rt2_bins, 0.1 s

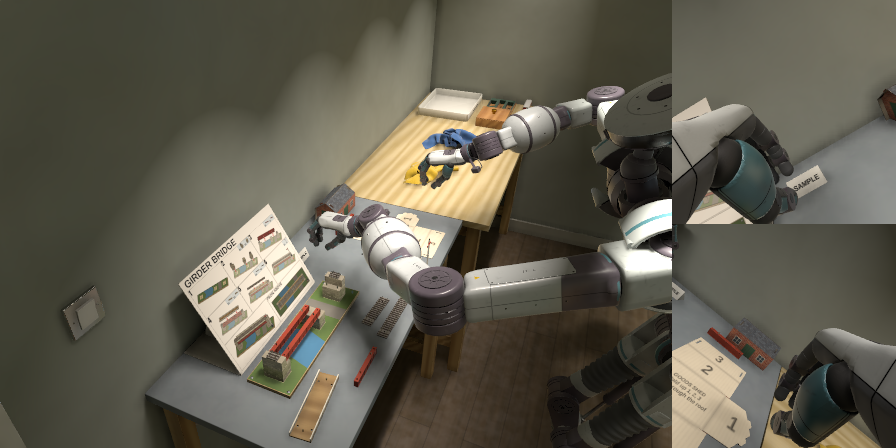R 609 -499 1023, 30 -16 -94, 94 -12 32, 14, tips 21 41 153, 30 75 154, 5 75 154. L 907 -133 962, 39 -15 -91, -89 20 -41, 15, tips 22 -40 153, 30 -76 154, 5 -76 154. Camera 504 1187 1939, 22 -81 -55, -97 -25 -2

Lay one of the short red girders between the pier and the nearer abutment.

0 128 128 128 128 128 128 225 128 128 128 128 128 128 128 128 128 128 109 126 125 130 127 222 128 128 128 128 128 128 128 128 128
